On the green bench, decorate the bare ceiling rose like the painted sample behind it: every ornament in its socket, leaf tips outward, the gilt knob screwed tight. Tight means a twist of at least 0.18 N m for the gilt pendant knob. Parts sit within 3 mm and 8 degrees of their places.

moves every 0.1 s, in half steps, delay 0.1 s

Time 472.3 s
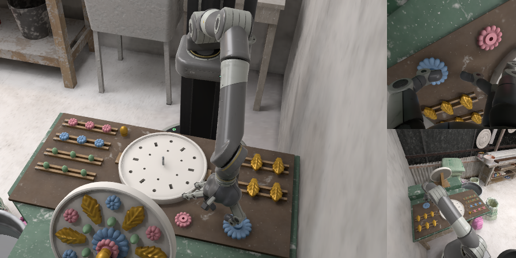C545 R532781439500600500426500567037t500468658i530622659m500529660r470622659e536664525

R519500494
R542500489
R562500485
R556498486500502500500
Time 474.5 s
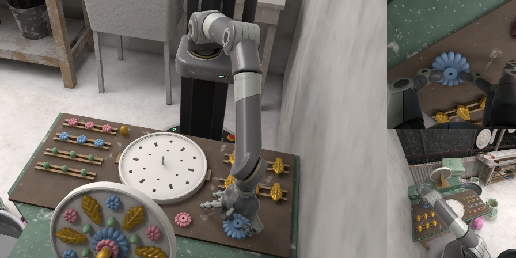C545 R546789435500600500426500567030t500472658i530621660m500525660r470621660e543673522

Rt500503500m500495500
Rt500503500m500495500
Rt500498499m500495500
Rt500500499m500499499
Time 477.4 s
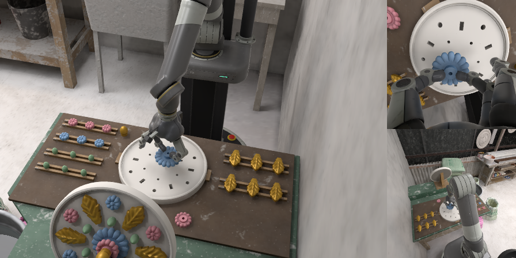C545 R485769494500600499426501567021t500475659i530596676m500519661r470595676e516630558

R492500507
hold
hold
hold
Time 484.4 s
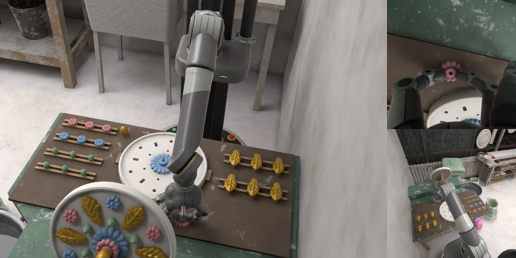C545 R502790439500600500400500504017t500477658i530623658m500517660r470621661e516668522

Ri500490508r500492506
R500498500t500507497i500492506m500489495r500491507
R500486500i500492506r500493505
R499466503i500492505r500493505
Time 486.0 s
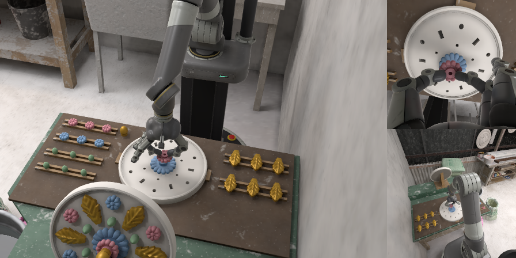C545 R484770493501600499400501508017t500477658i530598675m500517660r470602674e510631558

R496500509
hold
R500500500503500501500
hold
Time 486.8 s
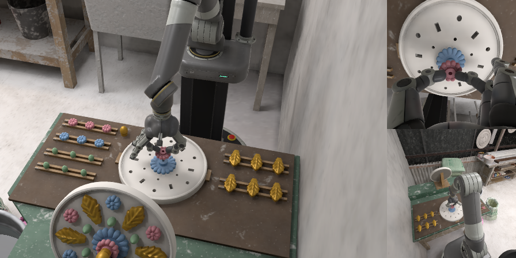C545 R483772495500600500400500508017t500477658i530598675m500517660r470602674e509631557

R500518500
R500516500
R500512500
hold
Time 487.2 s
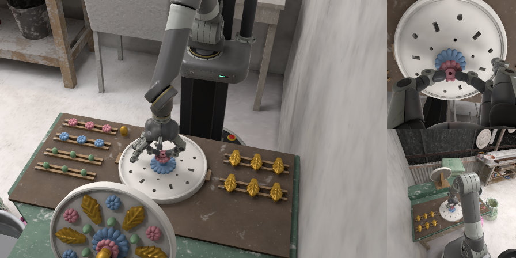C545 R483776495500600501400500508017t500477658i530598675m500517660r470602674e509633555

hold
hold
R500510500
R500520500
R500520500
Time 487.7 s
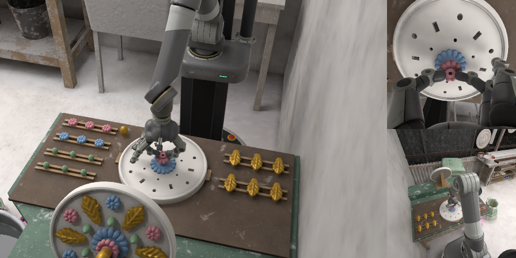C545 R483777495500600500400500508017t500477658i530598675m500517660r470602674e508634554

R500514500
hold
hold
hold
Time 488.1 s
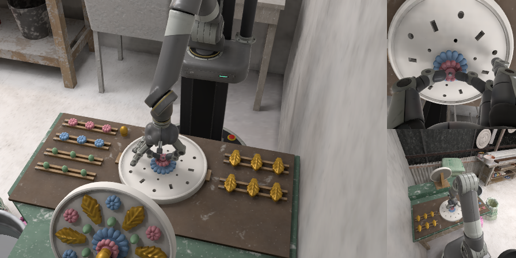C545 R483780495500600500400500508017t500477658i530598675m500517660r470602674e508635553

R501500502500502500500t500505498m500492496r500505497
Rt500502499m500497499r500502499
R500500500t500499500m500501500r500501500
Rt500498500m500502500r500499500
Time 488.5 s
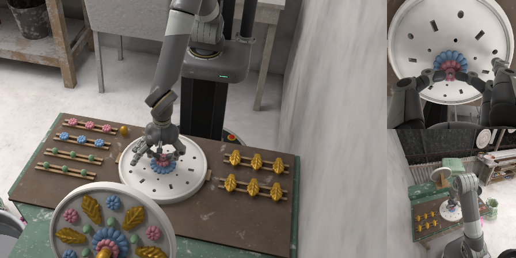C545 R484780495500600500400500509017t500476658i530598675m500517661r470603674e508635553

Rt500496500m500504500
R500498500t500492500i500507496m500509500r500506496
R500490500t500495500i500514491r500514491
R500478500i500515490r500516489
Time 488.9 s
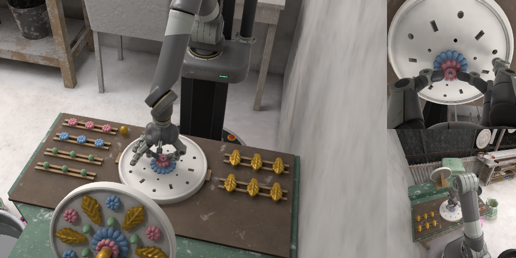C545 R484779495500600500400500509030t500471658i530604672m500524661r470607671e508634553

R500458500i500515490r500513490
R500444500i500514490r500510492
R500454500500498500500i500510492r500508494
R500472500t500501500
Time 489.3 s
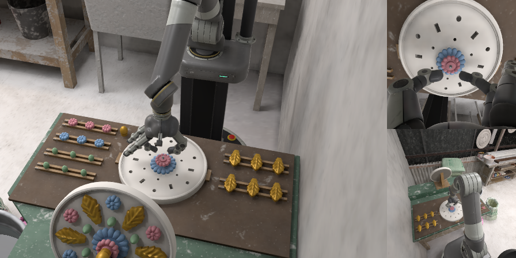C545 R484769495500600500400500508033t500470658i530622660m500527661r470623659e510630559

R500488500i500503497r500502498
Ri500504497
Rr500502498
Ri500502498r500503497
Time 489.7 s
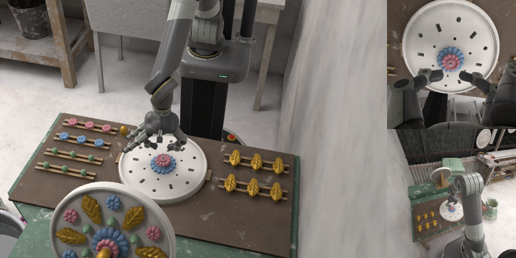C545 R484767495500600500400500508032t500471658i530624657m500527661r470622659e511630560

Ri500501499m500501500
Rt500493508m500508507
Rt500473519m500527517
Rt500454519m500549518
Rt500446510m500553509
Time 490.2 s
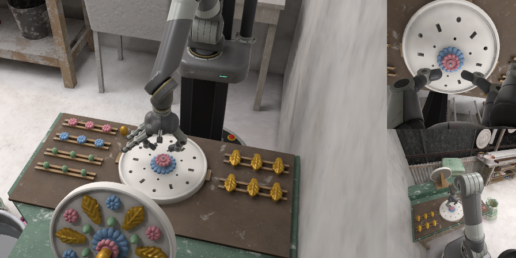C545 R484767495500600500400500508064t500456671i530625657m500544674r470622659e511630560

Rt500464502
Rm500518498
Rt500491498m500506499
Rt500494498
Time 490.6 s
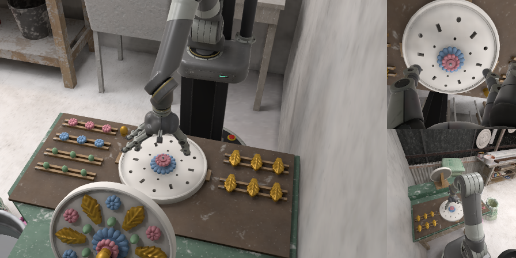C545 R484767495500600500400500508152t500412677i530625657m500591678r470622659e511630560

Rt500501499m500496500r500502498
R496500500t500510499m500488500
R488500499t500511500m500489500
R476500502500502500500t500510499m500490499r500503497
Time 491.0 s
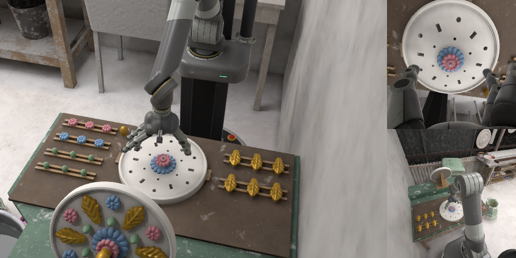C545 R483767495500600500400500508143t500416677i530625657m500582679r470621660e510630560

R461500503500504500500t500508499m500490499
R448500505t500507500m500489500
R439500506500504500500t500506500m500488500
R437500505t500506500m500488500
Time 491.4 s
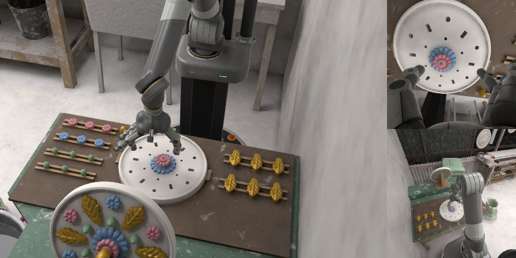C545 R473768496500600500400500510121t500425676i530625657m500569678r470621660e506631559

R437500505500504500500t500507500m500488500
R437500505500504500500t500508499m500488500
R437500505500504500500t500508499m500488500
R437498505498504501500t500509500m500488500
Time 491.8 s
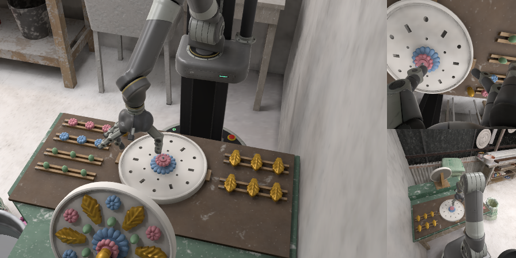C545 R457767497501600500401501513095t500434676i530625657m500553678r470621661e500633557

R436500508498504501500t500509500m500488500
R437500505500504500500t500509500m500488500e467514498
R437500505500504500500t500510500m500488500e466514496
R437500505t500509500m500488500e469514494
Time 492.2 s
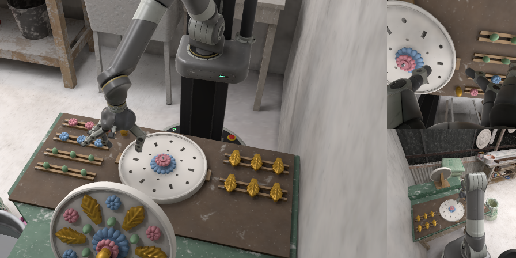C545 R445767498501600500401501516074t500443676i530625657m500540678r470621661e493636556

R437500505501504502500t500511500m500488500e471516493
R438500507501504502500t500512500m500495500
R437500505498504501500t500512500m500495500
R439502506498504501500t500512500m500496500
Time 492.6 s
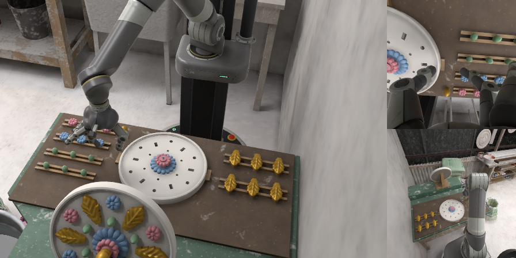C545 R430767499500600500402500519051t500455676i530625657m500529678r470621661e486640555

R444506505t500512500
R458522502500502500500t500512500m500498500
R473538501t500502499i500499501m500496499
R487538500t500504499i500495504m500492498r500501499
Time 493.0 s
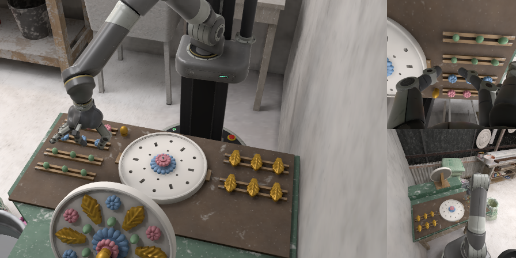C545 R420771500501600500402501521034t500468676i530625657m500525678r470621661e479646552

R496526500t500501500i500500499m500499500r500504496
R500512500t500505499i500499501m500496499r500503497
Rt500502500i500503497m500505501r500505495
Rt500503500r500503497
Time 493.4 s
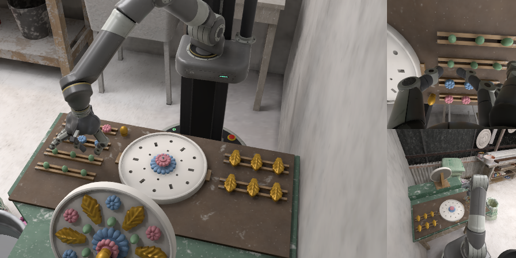C545 R418776500500600500402500521027t500470675i530623658m500521677r470620661e478647551

Rr500503497
R500502500r500503497
R500512500r500503497
R502522499r500503497
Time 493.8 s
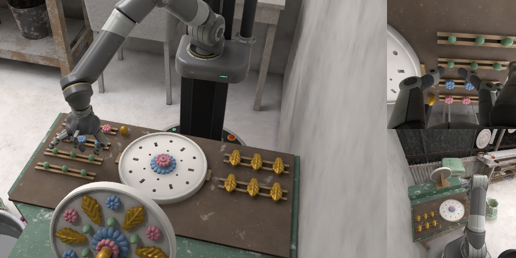C545 R418777500500600500402500521030t500472675i530624657m500525678r470617663e478648551

R502528499r500503497
R500530500r500504496
R500526500
R499520498r500506495
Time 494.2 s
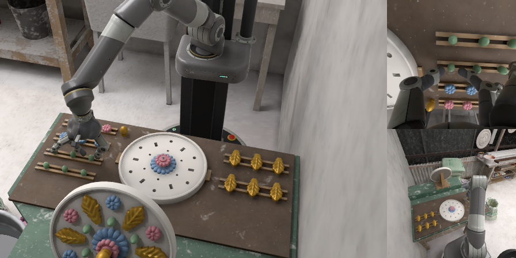C545 R418783500500600500402500521030t500472675i530624657m500525678r470615665e476651549

R500510500
hold
Rr500505496
Rr500505496
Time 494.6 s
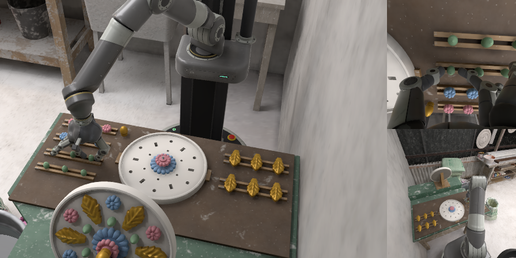C545 R418785500500600500402500521030t500472675i530624657m500525678r470618663e476651549

Rt500503500m500496500r500506494
Rt500504500
Rm500495500
Rt500504500m500496500
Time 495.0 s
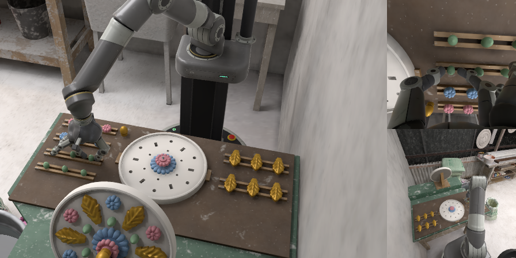C545 R418785500500600500402500521023t500475675i530624657m500522678r470620661e476651549

Rt500504500m500496500
Rm500496500
Rt500504500m500495500
Rt500501500m500497499
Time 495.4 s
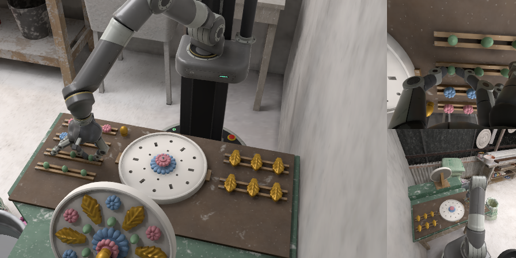C545 R418785500500600500402500521016t500478676i530624657m500518678r470619662e476651549

Rt500504499i500498502m500492497r500503497
Rt500508497i500495504m500487494r500499501
Ri500492506m500487495r500495504
Rt500510496i500492506m500487495r500494505
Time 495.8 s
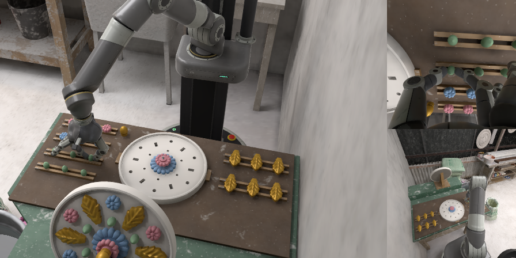C545 R418785500500600500402500521014t500479676i530620660m500516677r470617664e476651549

R500498500i500492506r500493505
R500484500i500493505
R502468499i500492505r500497502
R508452498500502500500i500492505
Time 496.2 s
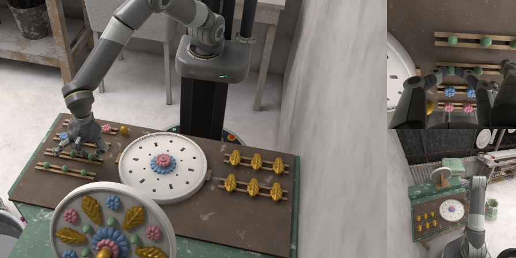C545 R419781500500600500402500521014t500479675i530611667m500517677r470607671e477650550

R519446494
R550466482500502500500i500494504r500501499
R579488473500504500500i500494503
R603498463502506499500i500494503
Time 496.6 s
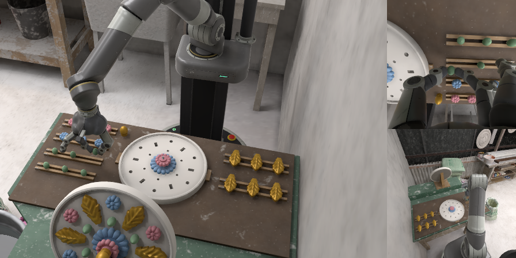C545 R429774496500600499403500523014t500479675i530603671m500517677r470604673e485644551

R617500459502508499500i500495503
R625500457500508500500
R627500456500506500500i500496502
R625500457502506499500i500495503
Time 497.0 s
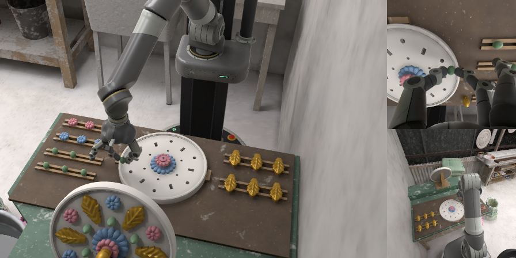C545 R456774486500600500404500529014t500479675i530598674m500517677r470602674e499640548

R617500459502508499500e550494491
R598500467
R573502474499504498500
R542510484
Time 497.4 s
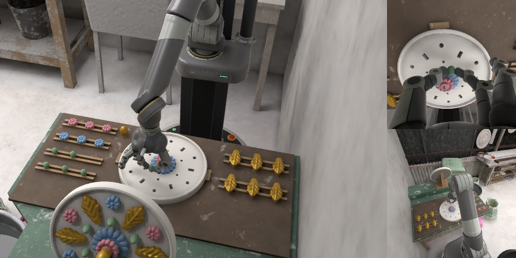C545 R478774479500600500406500533014t500479675i530594677m500517677r470602674e509639546

R517518493
R504512500
hold
hold
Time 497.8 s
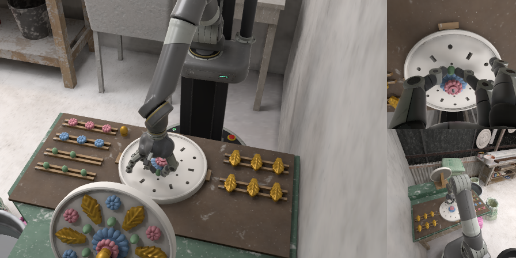C545 R481776478500600500406500533014t500479675i530594677m500517677r470602674e510640545

hold
R499508498
R499516498
R499522498
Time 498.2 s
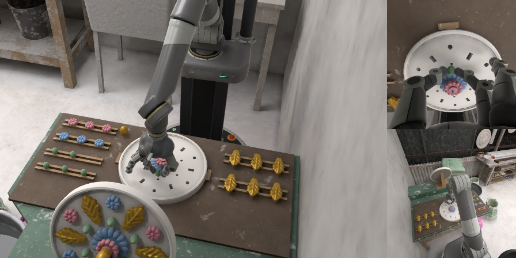C545 R480778478501600500406501533014t500479675i530594677m500517677r470602674e509641544

R500522500
R500518500
R500514500
hold
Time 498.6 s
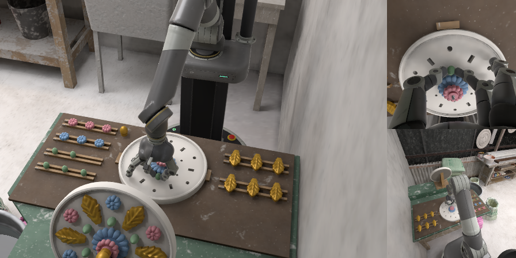C545 R480782478501600500406501533014t500479675i530594677m500517677r470602674e509643542

hold
hold
R500500500
Rt500507497m500491497r500504497
R500504500t500503499m500497499r500502499
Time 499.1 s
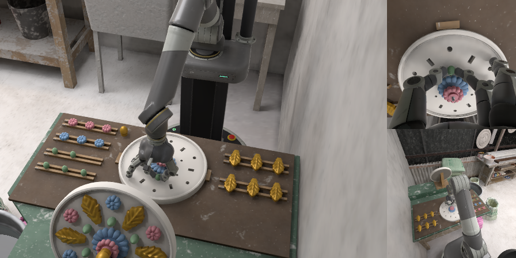C545 R480783478501600500406501533014t500479675i530594677m500517677r470602674e509643542

R500506500t500499500m500501500r500501500
Rt500498500m500502500
Rt500496500m500503500
Rt500495500m500503500r500499500
